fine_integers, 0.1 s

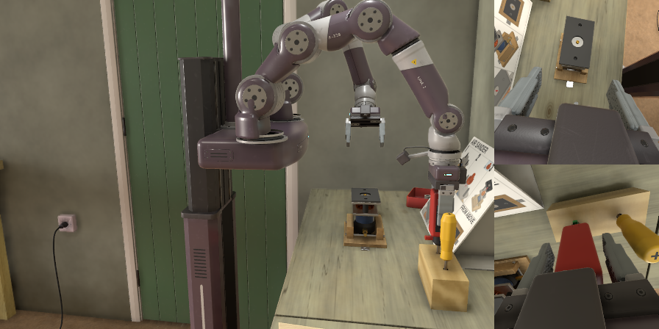R 487 -220 166, 0 0 -100, 1 -100 0, 70. L 323 181 268, 0 -66 -75, -100 0 0, 94. Base. Camera 289 -1278 518, -23 95 -22, 97 23 -3
48734,-22022,16644,-31391,-230,-47,7002,32265,18133,26777,18016,-17976,6861,9400,0,0,0

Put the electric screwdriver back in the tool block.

48734,-22029,16622,-31390,-229,-34,7002,32299,18132,26772,18013,-17972,6853,9400,-16,11,0
